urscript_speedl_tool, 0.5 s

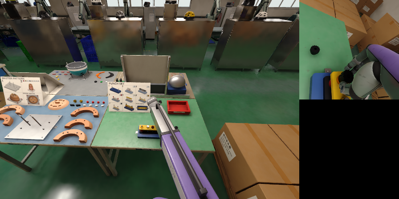R 118 778 580, 0 100 0, 79 0 -61, 25, tips 15 27 122, 21 67 123, 4 66 124, -13 65 120, -28 66 107. Base. Camera 894, 0 66 75, 100 0 0

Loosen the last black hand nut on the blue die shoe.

speedl(in_tool([0.000, -0.001, 0.000, 0.00, 0.00, -0.85]), a=5)
rq_move(237)
set_thumb([0.005, 0.050, -0.015])
set_index([-0.001, -0.022, -0.006])
set_middle([0.001, -0.008, -0.004])
set_ring([0.000, -0.007, 0.000])
set_little([0.000, -0.009, 0.000])
set_base([0.000, 0.000, 0.000])
